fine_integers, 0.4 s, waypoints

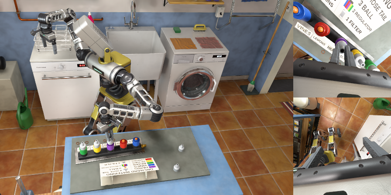R 251 -316 418, 0 0 -100, 0 -100 0, 110. L 346 369 158, 3 24 -97, 99 -13 0, 14. Base. Camera 991 1098 1316, -60 -46 -65, -66 75 8
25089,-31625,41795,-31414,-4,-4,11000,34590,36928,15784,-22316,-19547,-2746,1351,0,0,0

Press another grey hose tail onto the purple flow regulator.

25084,-31630,41795,-31415,-4,-6,11000,34593,36929,13799,-22319,-19553,-2757,0,-1,4,2
